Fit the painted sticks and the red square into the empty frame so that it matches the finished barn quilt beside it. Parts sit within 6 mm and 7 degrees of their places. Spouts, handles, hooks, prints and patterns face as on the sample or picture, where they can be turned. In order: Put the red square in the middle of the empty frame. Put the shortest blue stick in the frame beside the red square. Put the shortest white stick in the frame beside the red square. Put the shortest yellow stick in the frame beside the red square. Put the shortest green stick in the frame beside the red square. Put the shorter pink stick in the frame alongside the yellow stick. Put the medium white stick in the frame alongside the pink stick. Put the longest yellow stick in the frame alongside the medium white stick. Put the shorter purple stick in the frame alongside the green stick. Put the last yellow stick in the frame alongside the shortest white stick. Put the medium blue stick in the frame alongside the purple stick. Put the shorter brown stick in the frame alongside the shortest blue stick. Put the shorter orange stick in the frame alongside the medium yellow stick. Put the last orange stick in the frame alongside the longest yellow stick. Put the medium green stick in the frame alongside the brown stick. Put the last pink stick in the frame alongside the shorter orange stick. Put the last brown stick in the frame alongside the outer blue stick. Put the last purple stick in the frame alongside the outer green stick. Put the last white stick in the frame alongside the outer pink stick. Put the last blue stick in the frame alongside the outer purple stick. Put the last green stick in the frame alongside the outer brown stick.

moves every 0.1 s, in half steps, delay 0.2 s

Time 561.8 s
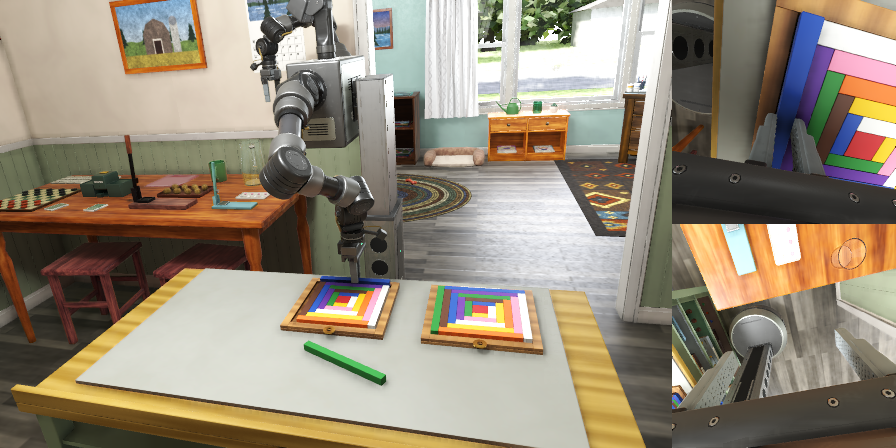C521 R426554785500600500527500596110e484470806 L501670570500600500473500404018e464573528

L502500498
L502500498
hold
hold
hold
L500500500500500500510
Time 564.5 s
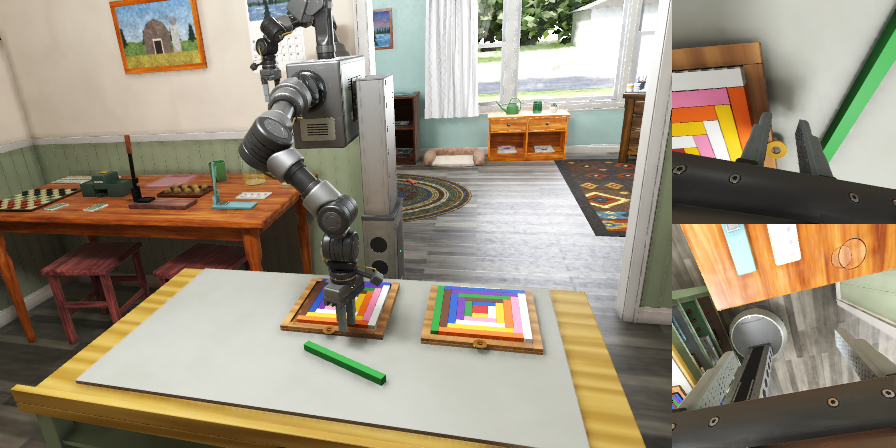C521 R426554785500600500527500596110e484470806 L493668498500600500443500418028e457555523

L490502426498510500500
L494498449498508500500
L497498472
hold
hold
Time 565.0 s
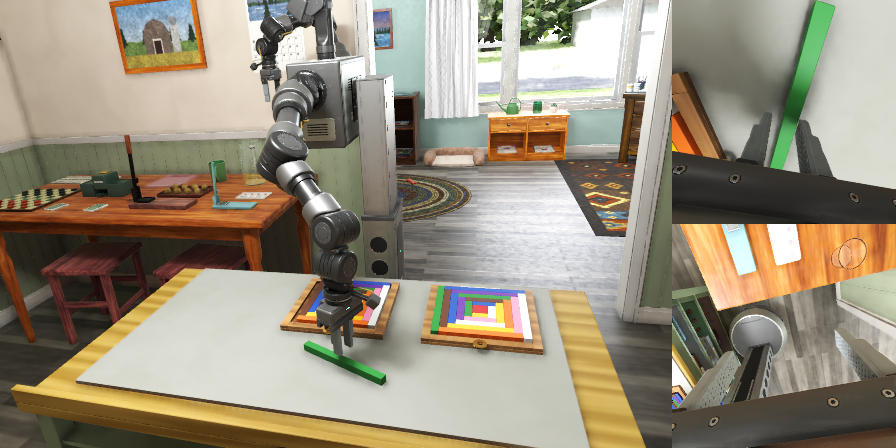C521 R426554785500600500527500596110e484470806 L491669482500600500437500423028e464563524

hold
hold
L498500496
L497502492
L497518494
L498532498
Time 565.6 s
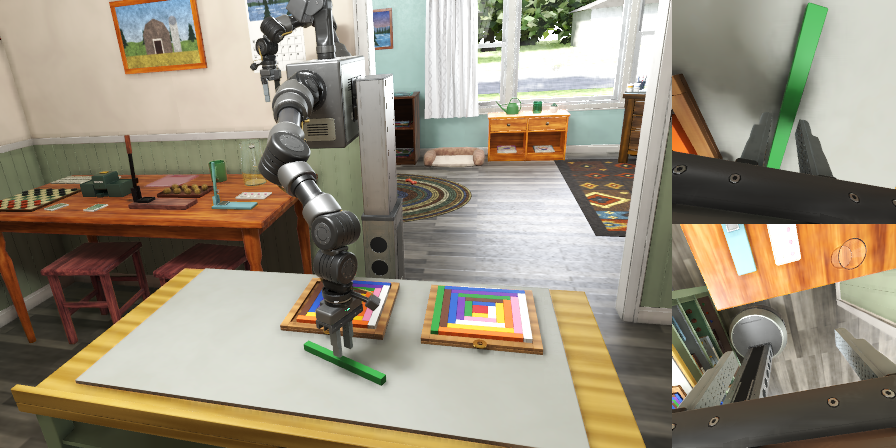C521 R426554785500600500527500596110e484470806 L491669481500600500437500423028e465564525

L500530500
L500514500
hold
hold
hold
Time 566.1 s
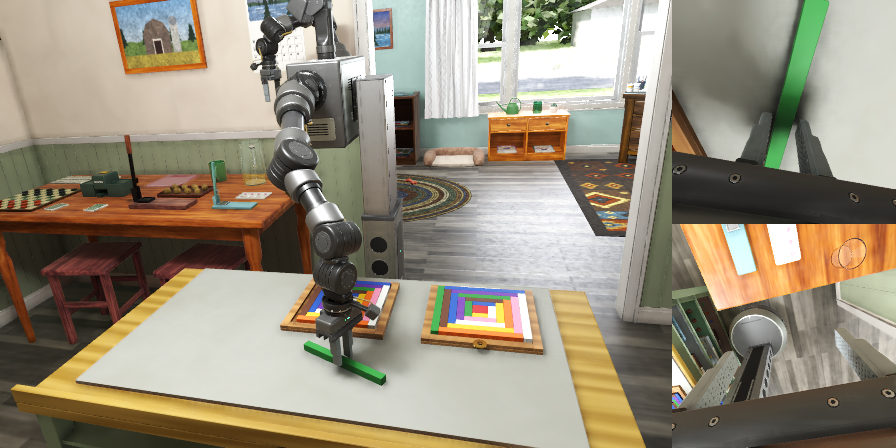C521 R426554785500600500527500596110e484470806 L490674480500600500437500423028e469568526

L500500500500500500483
hold
hold
hold
L500496500
L500480500
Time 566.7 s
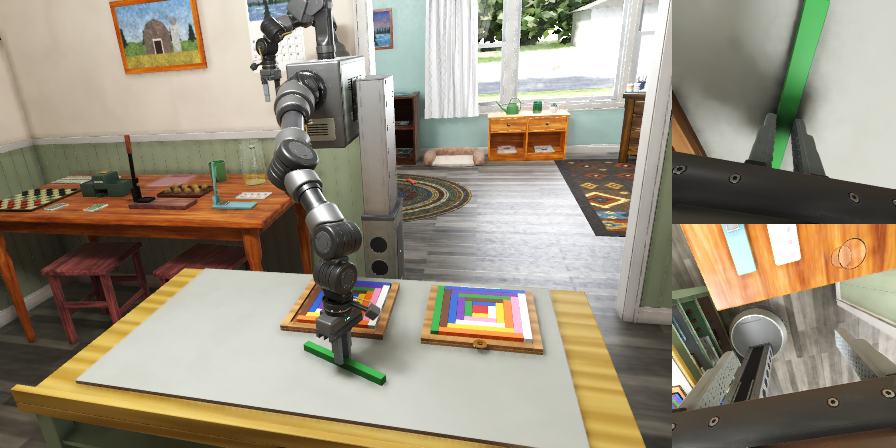C521 R426554785500600500527500596110e484470806 L490674480500600500437500423018e469568526

L500462502500502500490
L497456510500504500500
L494464521500508500500
L488476537500518500500
L480486554502526500500
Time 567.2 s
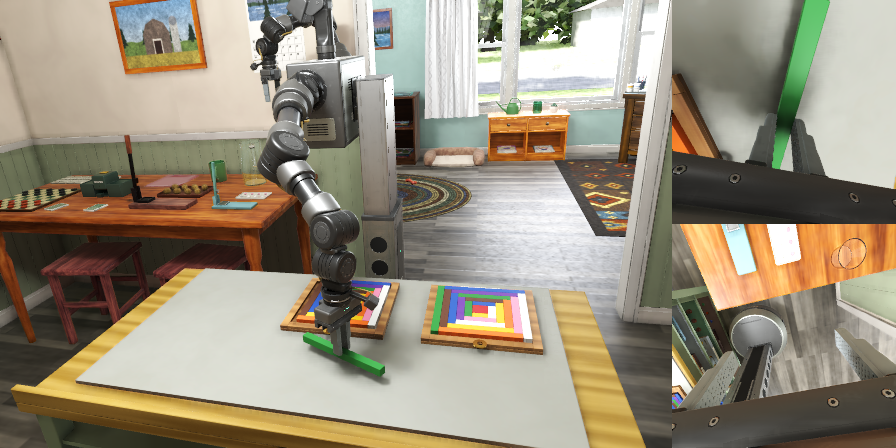C521 R426554785500600500527500596110e484470806 L490666482500600499434500424018e462560524

L474492572502532500500
L471496583500538500500
L470498591500540500500
L469500593502542498500
L470500591502542498500
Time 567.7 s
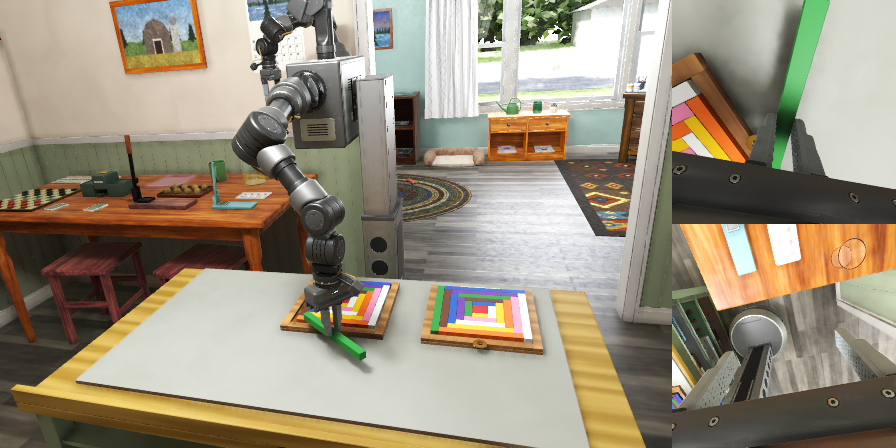C521 R426554785500600500527500596110e484470806 L483664500499600499416499446018e450547523

L470500591502542500500
L470500589500540500500
L470500587500540500500
L470500589500542500500
L470500591502542500500
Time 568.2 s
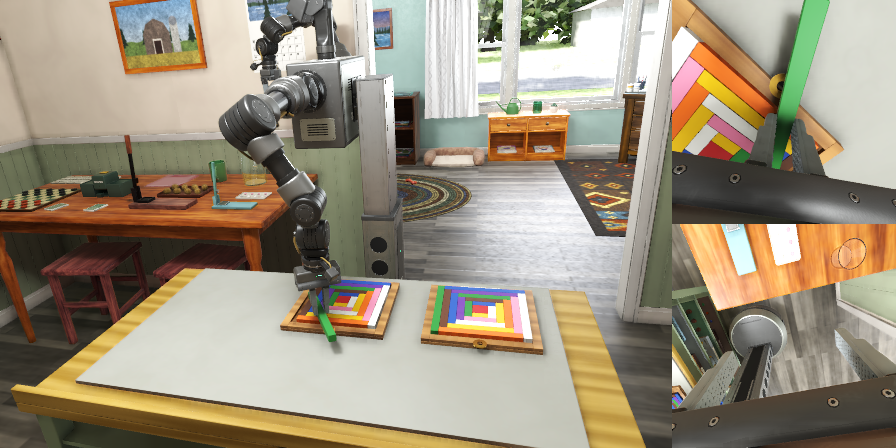C521 R426554785500600500527500596110e484470806 L475664523500600499402500480018e446540523

L468500591502540500500
L468500587500540500500
L473500577500536500500
L478502568502530500500
L484506549502522500500
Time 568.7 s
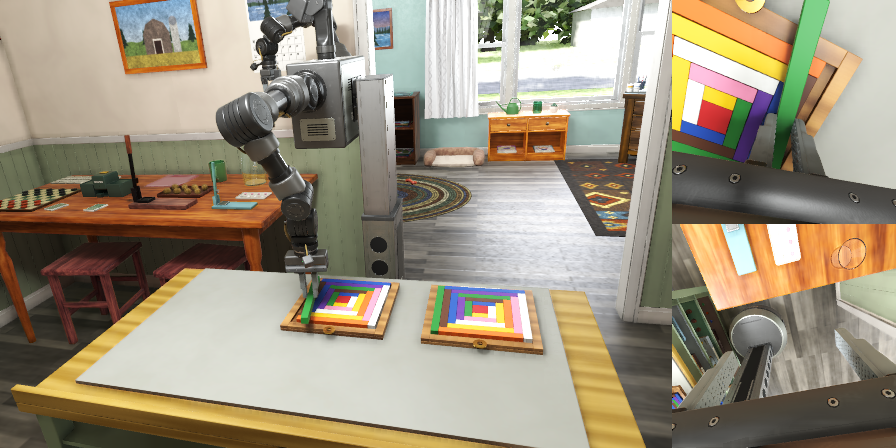C521 R426554785500600500527500596110e484470806 L468664545500600499401500515018e445539523

L488510531500514500500
L494508515
L498504504500502500500
L500500500
hold
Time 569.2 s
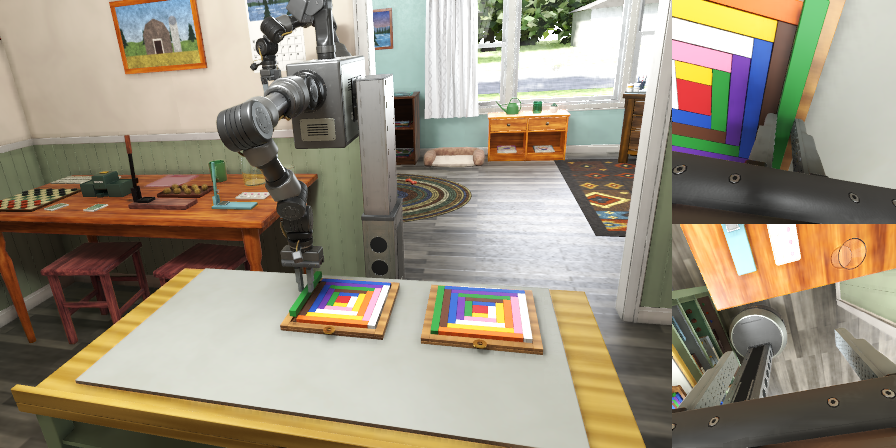C521 R426554785500600500527500596110e484470806 L465666552500600500404500526018e445542523

hold
L500508502
L498516504
L502516502
L506508499498500500500
L508504499
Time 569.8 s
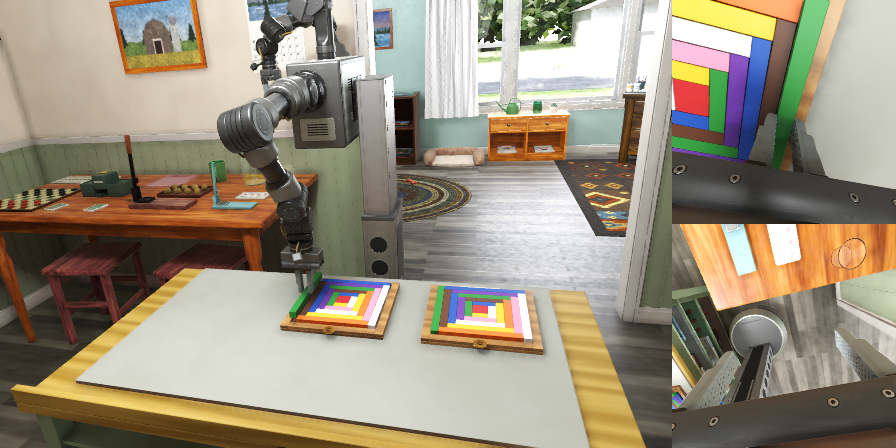C521 R426554785500600500527500596110e484470806 L465668553500600500404500527018e445545524

L504504500500500500500
L502506498504500498500
L502506496506500497500
L501504494506500497500
L501502494
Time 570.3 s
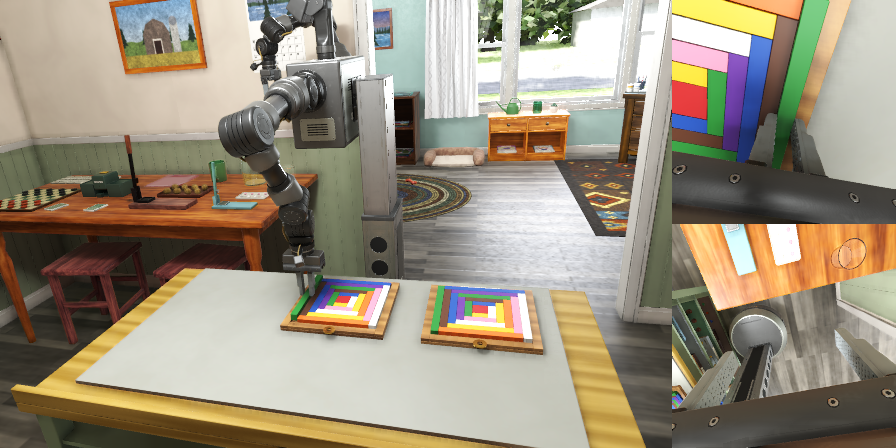C521 R426554785500600500527500596110e484470806 L466669552500600501404500527018e445546524

hold
L502502498498500500500
L502502498494500501500
L502504500492500501500
L502504500494500501500
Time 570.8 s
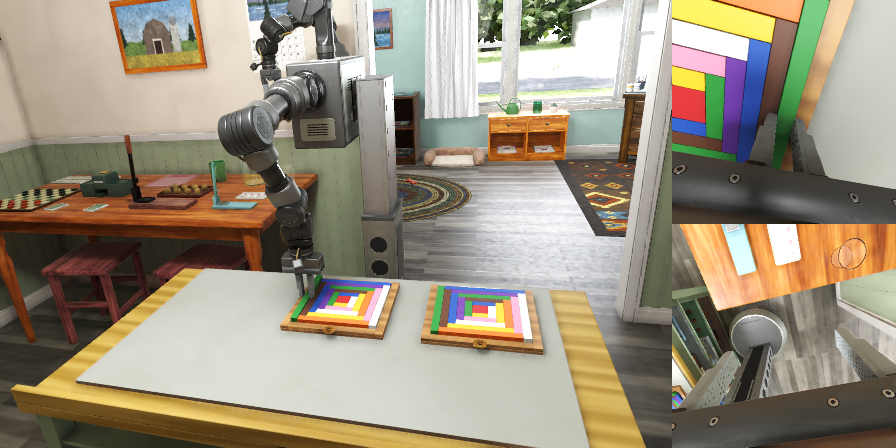C521 R426554785500600500527500596110e484470806 L465670552501600503404500527018e445546524

hold
hold
hold
L502500500500500500510
L502500500500500500506
hold
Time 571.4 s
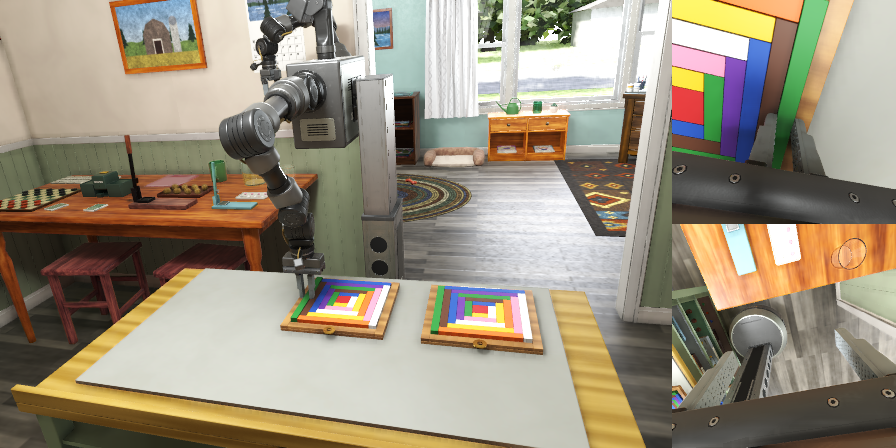C521 R426554785500600500527500596110e484470806 L465671552500600500404500527018e445547524

hold
L498492500500500500512
L496480502
L485462504500500500540
L469444511500500500540
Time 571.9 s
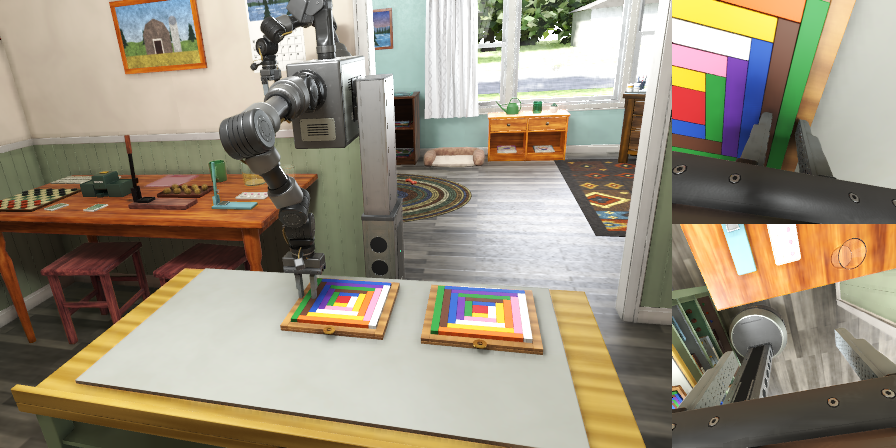C521 R426554785500600500527500596110e484470806 L466670552500600500404500527024e445545524

L444436516500500500540
L425436522500500500540
L413446526500500500540
L406456528500500500533e500460502
L415468523e504482500
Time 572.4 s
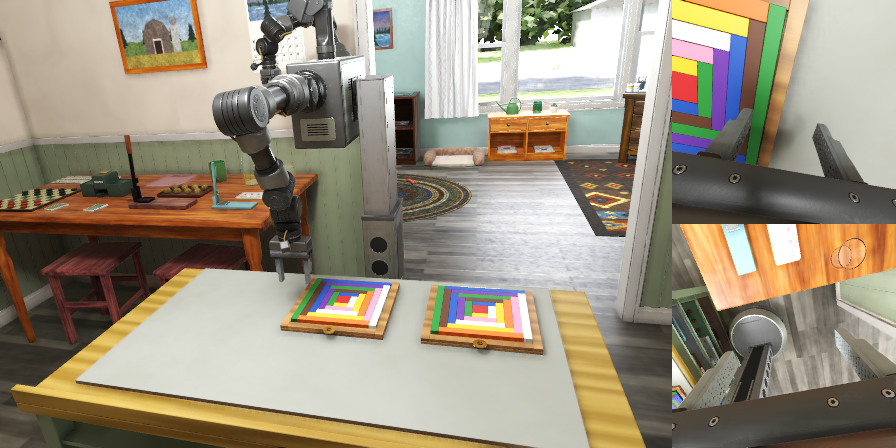C521 R426554785500600500527500596110e484470806 L453656555500600499404500527084e443529524

L436478515
L465488508
L485496504
hold
hold
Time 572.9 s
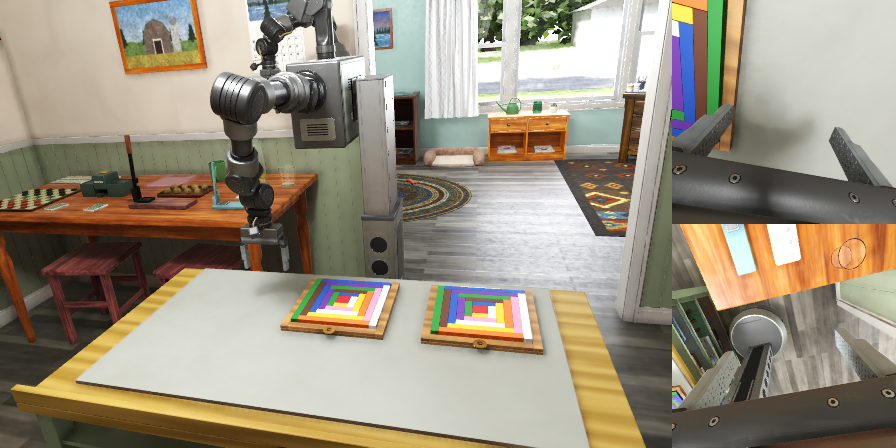C521 R426554785500600500527500596110e484470806 L437649560499600499404500527110e443527524

hold
hold
hold
hold
hold
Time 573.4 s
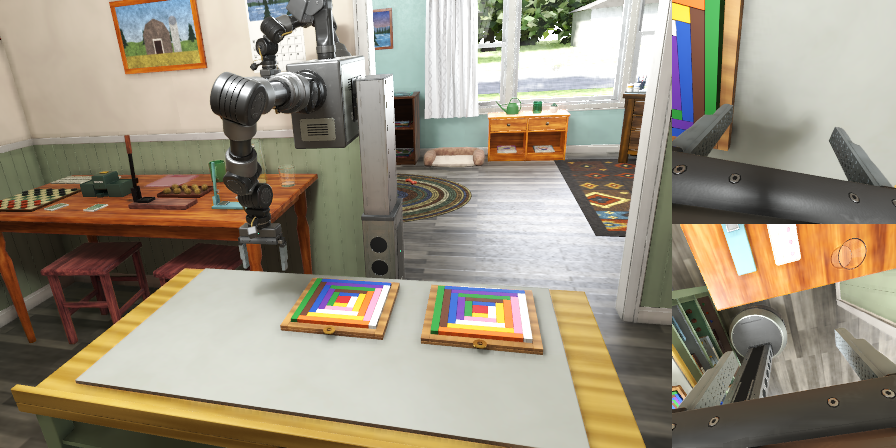C521 R426554785500600500527500596110e484470806 L437649560500600499404500527110e443527524

hold
hold
hold
hold
hold
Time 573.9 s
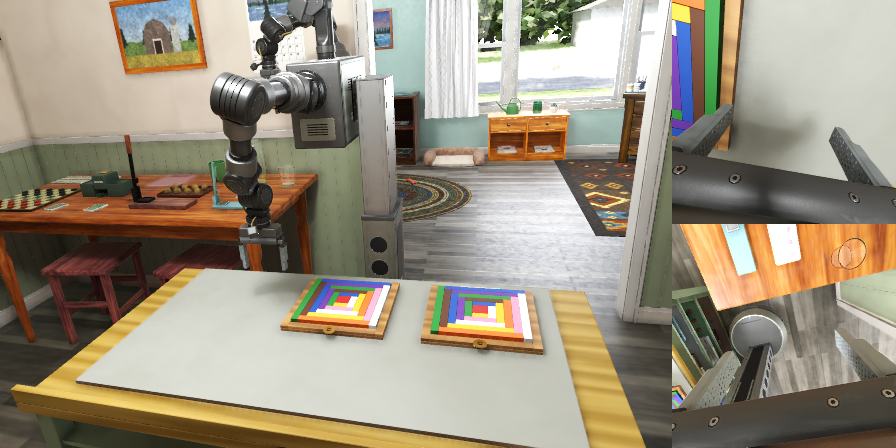C521 R426554785500600500527500596110e484470806 L437649560500600499404500527110e443527524

done
